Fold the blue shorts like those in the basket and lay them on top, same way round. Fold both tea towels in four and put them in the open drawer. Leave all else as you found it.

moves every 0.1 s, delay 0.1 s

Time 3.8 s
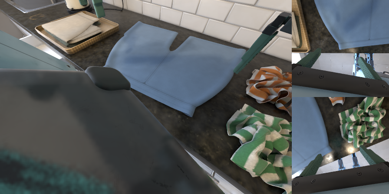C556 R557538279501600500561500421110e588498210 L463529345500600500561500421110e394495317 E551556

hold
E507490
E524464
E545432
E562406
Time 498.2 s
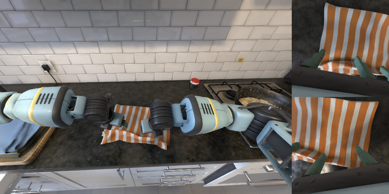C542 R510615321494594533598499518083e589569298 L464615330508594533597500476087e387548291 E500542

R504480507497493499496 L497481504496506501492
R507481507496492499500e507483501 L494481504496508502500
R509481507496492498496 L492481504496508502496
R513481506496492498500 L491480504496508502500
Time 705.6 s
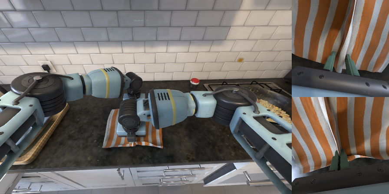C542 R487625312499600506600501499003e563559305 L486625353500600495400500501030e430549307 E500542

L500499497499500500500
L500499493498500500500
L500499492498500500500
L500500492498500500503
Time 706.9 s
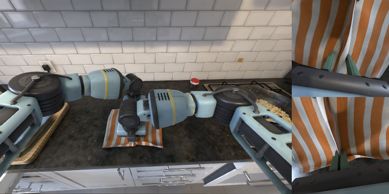C542 R487625312499600506600501499003e563559305 L486625348500599490400500501033e429548307 E500542

hold
hold
L499504500500500500496
hold
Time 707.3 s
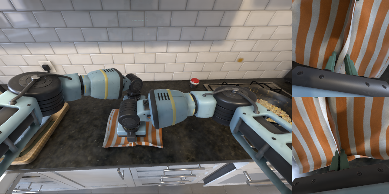C542 R487625312499600506600501499003e563559305 L486625348500600490400500501022e429548307 E500542

hold
hold
L499504500499500501493
hold
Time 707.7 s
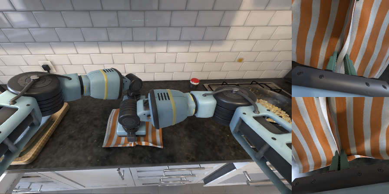C542 R487625312499600506600501499003e563559305 L486625348500599490400500501016e429548307 E500542

hold
L499504500500500500500
L499504500500500500494
hold
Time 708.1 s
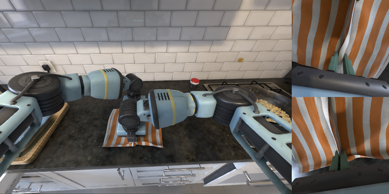C542 R487625312499600506600501499003e563559305 L486625348500600490400500501014e429548307 E500542

hold
hold
L499504500499500500493
hold
L500504500
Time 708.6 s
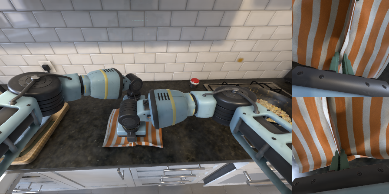C542 R487625312499600506600501499003e563559305 L486625348500599489400500501011e429548307 E500542

hold
L500504500500500500494
hold
L500504500500500500495
L500504500500500500495
L500504500500500500495
hold
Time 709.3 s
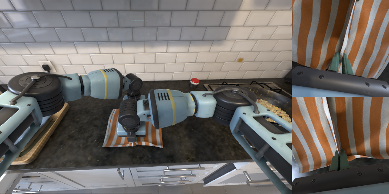C542 R487625312499600506600501499003e563559305 L486625348500599490400500501010e429548307 E500542

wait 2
R500500500499500499500 L500502500
R500498500 L500501500
R500496500 L500499500500501500500
R500494500 L500496500
R500493500 L500494500
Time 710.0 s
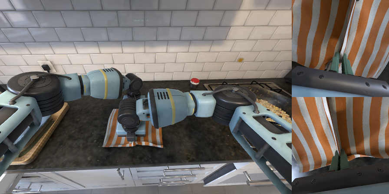C542 R487623312500600505600500499003e563558305 L486624347500599489400500501008e429548307 E500542

R500492500 L500492501
R500491500 L500490501
R500489499 L500489501
R500488499 L500488501
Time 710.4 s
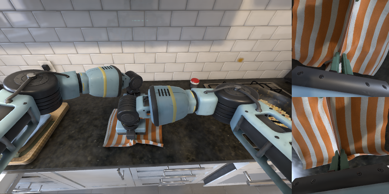C542 R487620312500600505600500499003e563556305 L486620347500599490400500502008e428546307 E500542

R500487499 L500487501
R500486499 L499485501
R500484500 L499483500
R500482500e500487501 L500482500e500487499
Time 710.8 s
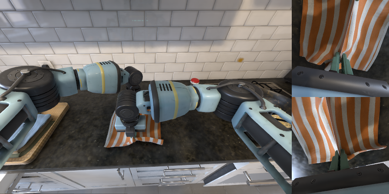C542 R487613312500600505600500499003e563553305 L486614348500599489400500502008e427543306 E500542

R500483499 L500483501
R500489499 L500489501
L500496501
hold
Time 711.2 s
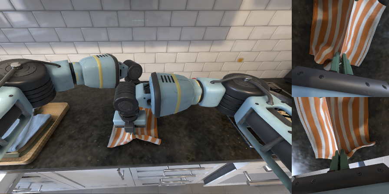C542 R487608312500600505600500499003e564549305 L486608348500599489400500502008e427539306 E500542

L500500501
hold
hold
R500492499499498500500 L500492501500498500500
R500484499499497500500 L500483500500496501500
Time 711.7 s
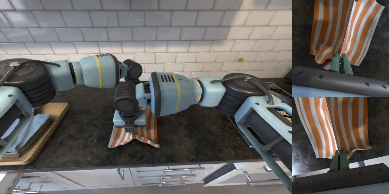C542 R487607312500600505600500499003e564549305 L486608347500599489400500501008e427539306 E500542

R501480499500496500500 L500478500501496501500
R502481498500496500500 L500480499500496500500
R502481499500497500500 L499480499500496500500
R503482499500496500500 L499481499500496500500
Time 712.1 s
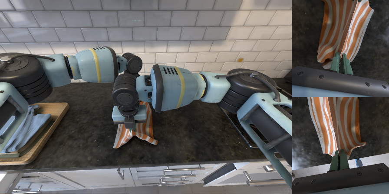C542 R488599312500600505600500505003e565544305 L486599347500599489400500495008e426534305 E500542

R503482498500496500500 L500481499500497500500e500487498
R504482498500496500500 L500482499500496500500
R505482498500495500500 L500482498500494500500
R505483498500494500500 L499482497500493500500
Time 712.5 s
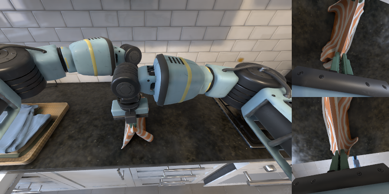C542 R489591311499600505599500511003e566540305 L486591346501599490401500489008e425529304 E500542

R507483497500493499500e505488498 L499482497500493499500
R508483496499492499500e507488498 L499482496500492499500
R509483496499492499500 L499483495500492500500
R510485496500493499500 L499485494500493500500
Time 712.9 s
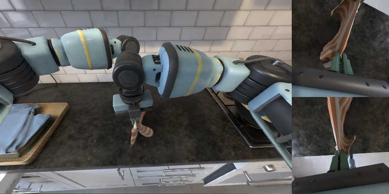C542 R492583310500600505598499521003e569536304 L486583345503599490402501478008e423525303 E500542

R510486497500493500500 L500485494500493499500
R510488497500492500500 L499487494500492499500
R510489498500491499500 L499489494500491500500
R509490498500491499500 L500490494500491500500e495490495
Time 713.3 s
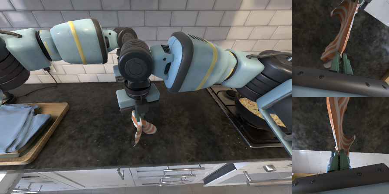C542 R497577308500600505595499533003e573533303 L485577342505599491406501467008e420522301 E500542

R509491498500491499500 L500491494500491499500
R510492497500491499500 L499492494501491499500
R510493497500491500500 L499493493500491500500
R510493498500491500500 L500493492500491500500
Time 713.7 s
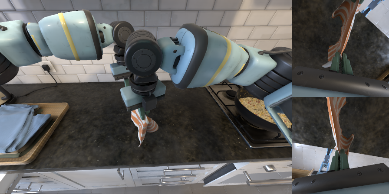C542 R501573307500600505589497545003e577532303 L485573339507599492411503455008e418519300 E500542

R510494499500491499500 L500494492500491500500
R510496498500491499500 L500496493500491499500
R506498499 L500498496
R502499500500498500500
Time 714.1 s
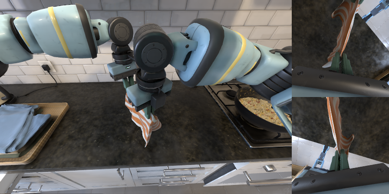C542 R505571306500600506583497556003e580532302 L485571336509599493418503443008e415517298 E500542

R500500500
hold
hold
hold
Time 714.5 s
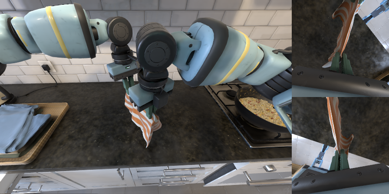C542 R505571306500600506582497557003e580532302 L485571336509599493418503443008e415517298 E500542

hold
hold
hold
hold
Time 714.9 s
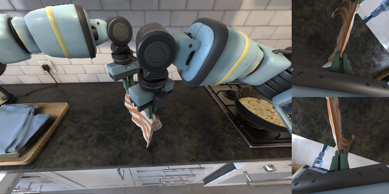C542 R505571306500600506582497557003e580532302 L485571336509599493418503444008e415517298 E500542

hold
hold
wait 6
B500501504
B499504513
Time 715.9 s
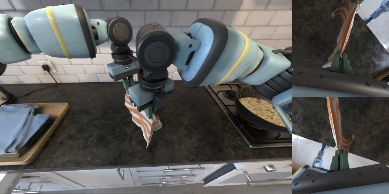C542 R505571306500600506582497557003e580532302 L485571336509599493418503444008e415517298 E500542

B498507525
B498511537
B497514548
L498500500 B496517557
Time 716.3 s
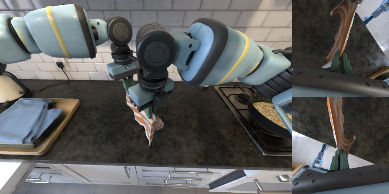C542 R505571306500600506582497557003e580532302 L485571336509599493418503443008e415517298 E500542

B495519565
B495520571
B494521575
B494522576
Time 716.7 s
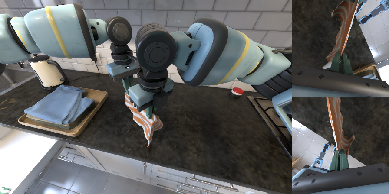C542 R505571306500600506582497557003e580532302 L485571336509599493418503443008e415517298 E500542

B494523577
B494522575
B494521572
B495519566
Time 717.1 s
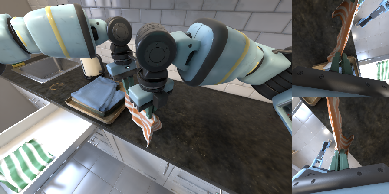C542 R505571306500600506582497557003e580532302 L485571336509599493418503443008e416517298 E500542

B496517560
B497514551
B497512540
B498509528
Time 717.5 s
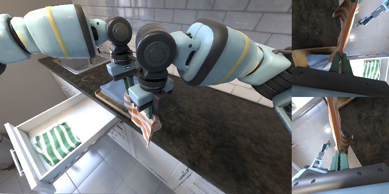C542 R505571306500600506582496557003e581532302 L485571336509599493418503444008e416517298 E500542

B499505517
B501502507
B504504504
L501500501 B510509507
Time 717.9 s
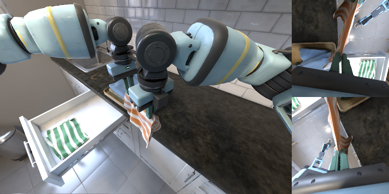C542 R505571306500600506582497557003e580532302 L485571336508599493418503444008e415517299 E500542

B517516512
L496501502500499500500 B523522517
B528527521
B532530524
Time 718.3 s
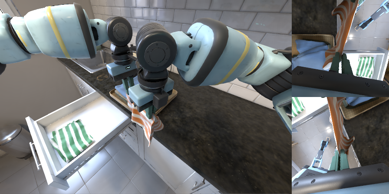C542 R505571306500600506582497557003e580532302 L485571336508599493418503443008e415517298 E500542

B535533526
B537535527
B538537528
L499500501 B537536528
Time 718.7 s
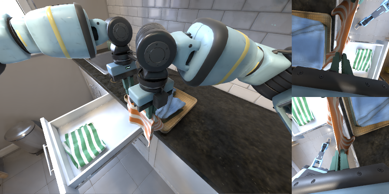C542 R505571306500600506582497557003e580532302 L485571336508599493418503443008e415517298 E500542

B535534527
B533532525
B529528522
B525524519
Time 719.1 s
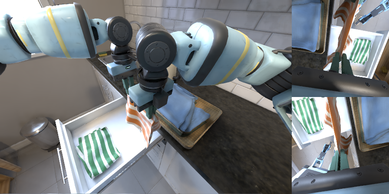C542 R505571306500600506582497557003e580532302 L485571336508599493418503443008e416517298 E500542

B520519515
B514513510
B507506505
hold
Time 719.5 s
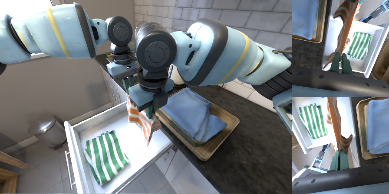C542 R505571306500600505582497557003e581532301 L485571336509599493418503443008e416517298 E500542

hold
hold
hold
hold
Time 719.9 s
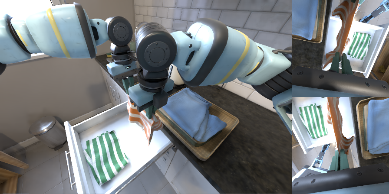C542 R505571306500600506582497557003e580532302 L485571336508599493418503443008e415517298 E500542

hold
hold
hold
hold
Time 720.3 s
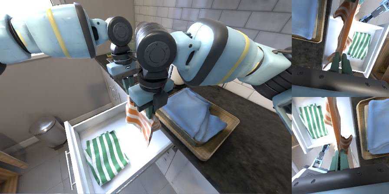C542 R505571306500600506582497557003e580532302 L485571336508599493418503443008e415517298 E500542

hold
hold
hold
hold
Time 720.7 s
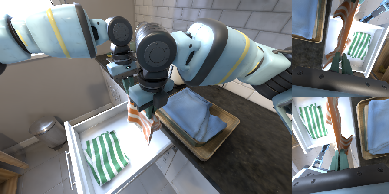C542 R505571306500600506582497557003e580532302 L485571336508599493418503443008e415517298 E500542

hold
hold
hold
hold
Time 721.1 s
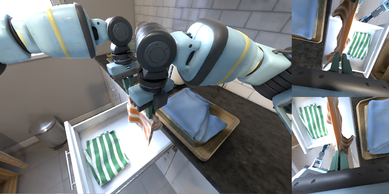C542 R505571306500600506582497557003e580532302 L485571336508599493418503443008e415517298 E500542

hold
hold
hold
hold
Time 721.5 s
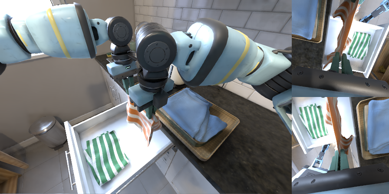C542 R505571306500600506582497557003e580532302 L485571336508599493418503443008e415517298 E500542

hold
hold
hold
hold
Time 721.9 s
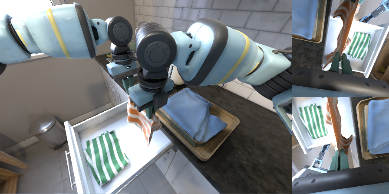C542 R505571306500600506582497557003e580532302 L485571336508599493418503443008e415517298 E500542

hold
hold
hold
hold
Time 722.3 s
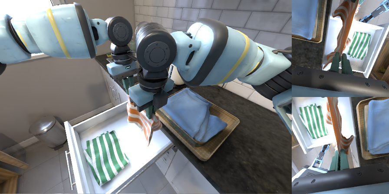C542 R505571306500600506582497557003e580532302 L485571336508599493418503443008e415517298 E500542

R498510507 L498510507
R496521513 L496521514
R496526516 L496526516500500499500
R497525516501500499500 L497525517
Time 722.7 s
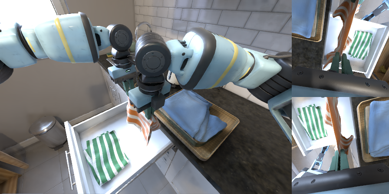C542 R504578311500600505582497557003e579536303 L484578340509599493418503443008e416522300 E500542

R498525515 L498525515501500499500e504512505
R498526514501500500500 L498526514
R499526515501500500500 L499526514
R500527515 L499527515501501499500
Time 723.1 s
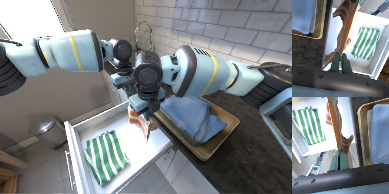C542 R503590317501600506582495557003e578543304 L483590347510599494418504443008e418528303 E500542

R500528515501500500500 L499527515
R500530514 L500529514501500499500
R502530514501500499500 L502530514e511516505
R503529513 L503530514e513516505
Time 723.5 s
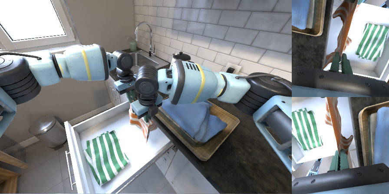C542 R504602324502600507582494556003e578550304 L483602353511599495418506443008e421536305 E500542

R504528512e500511500 L504528513501500499500e513517504
R505526511e502510499 L505526511
R508522509501500499500 L508521510502500499500
R511520508 L510520508
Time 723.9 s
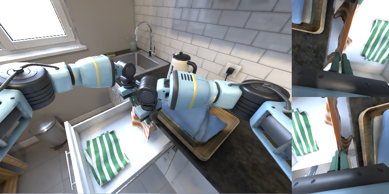C542 R506614329503600508582493556003e578555304 L486614358512599496418508444008e427543306 E500542

R512517508501500499500 L512517508501500499500
R513516508501499499500 L513515508501500499500
R510515505501499498500 L511515506501500499500
R507514503501500498500 L507514504501500498500
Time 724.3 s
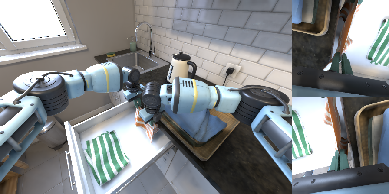C542 R511621332505599509582491557003e581558303 L491621361513599497418509444008e433549307 E500542

R501512500502500498500 L501513501502500498500
R496512498502500498500 L496512498502500498500
R491511494502500498500 L490511494502500497500
R487511492502500498500 L487511492502500497500e477500498
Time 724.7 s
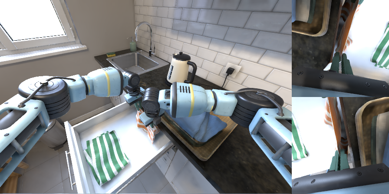C542 R510626331508599512582487556003e578561303 L490627360517599499418514444008e429552307 E500542

R486511491502500497500 L486510491502500497500e477499498
R487511491502500497500 L486511491501500497500e479501497
R488511492502500497500 L487512492501500498500
R489511493 L489511493502500498500
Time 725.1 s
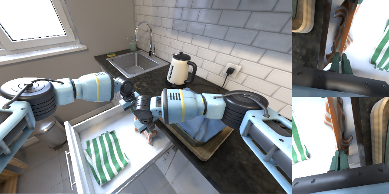C542 R504631328512598515581482555003e571563304 L484631357521598502419518444008e420552305 E500542

R489512492501500498500 L489512493502500498500
R489512492502500497500 L489511493501500497500
R489511493502499497500 L489511493501500497500
R489511493502499498500e484503500 L489512493502500498500
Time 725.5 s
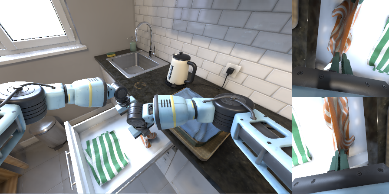C542 R499636325516597517580477555003e564566303 L479636354524597504420523445008e413555303 E500542

R490512493501500498500 L489512493502500498500
R489511493501500498500 L489511494501500498500
R489512493502500498500 L489511494501500498500
R489512493502500498500 L489512493502500498500
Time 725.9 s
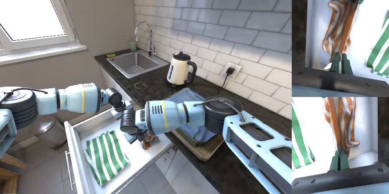C542 R494641321519596519580474555003e558568303 L474641351527596506420526445008e407557301 E500542

R489512493501500498500 L489513493502500498500
R489513493501500498500 L489513493501500498500
R490513493502500498500 L489513493501500498500
R490512493502500498500 L489512493501500498500e490504494
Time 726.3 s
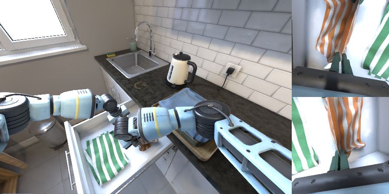C542 R490647319522595521579470554003e551572301 L469647348530595508421530446008e401560298 E500542

R490511493 L490511494501500498500e491503495
R491510494501500498500 L491510495501500498500
R492510494501500498500 L492511495501500498500
R492508495 L492508496
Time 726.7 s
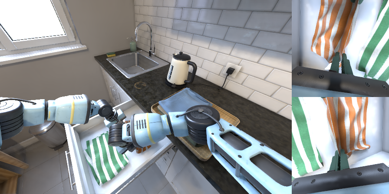C542 R485652316524594523578467553003e544575299 L465652345533594510422533446008e397562296 E500542

R493508495501499499500 L492508495501500499500
R493508495502499498500 L493507495501500499500
R493507495 L493507496501500499500
R493506496501500499500 L494507497501500498500
